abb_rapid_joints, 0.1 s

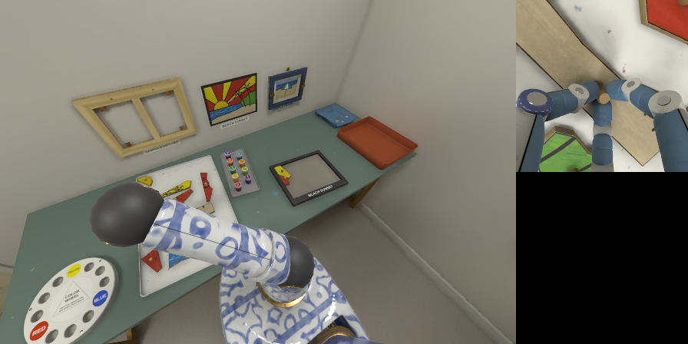R joints -59 48 -26 115 33 5 78, 479 237 33, 37 -3 -93, 36 -92 18, 8, tips 0 -12 146, 11 7 147, -10 6 146. Torso joints 582. Base. Head -29 51. Camera 7 114 800, 55 -31 -78, -48 -87 0
MoveAbsJ [-59.1,48.2,-26.3,115.3,32.9,5.5,77.9], vmax, fine, tool0;
g_MoveTo 8.0;
Set_thumb [0.0,-11.6,145.9];
Set_index [10.8,7.0,147.0];
Set_middle [-9.8,6.2,146.1];
Set_torso [581.5];
Set_base [0.0,0.0,0.0];
Set_head [-29.0,50.9];

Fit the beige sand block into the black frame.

MoveAbsJ [-59.6,47.7,-27.0,115.6,32.8,5.9,77.9], vmax, fine, tool0;
g_MoveTo 0.0;
Set_thumb [0.0,-3.8,142.1];
Set_index [-2.0,-1.9,140.1];
Set_middle [-0.9,0.8,141.0];
Set_base [0.1,-0.1,0.0];
